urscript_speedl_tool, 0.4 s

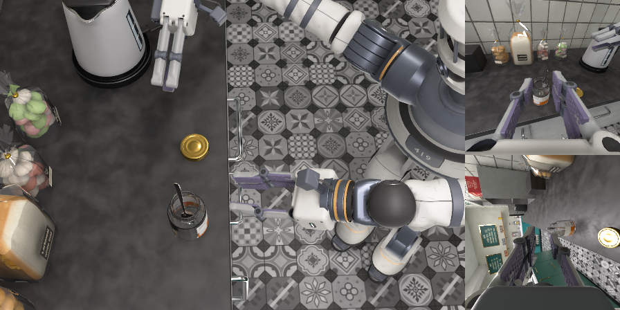R -128 802 566, -17 36 -92, 5 93 36, 26. L 6 819 351, -91 36 23, 22 -5 97, 35. Camera 1024, -2 89 46, 100 2 0

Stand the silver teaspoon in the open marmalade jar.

halt
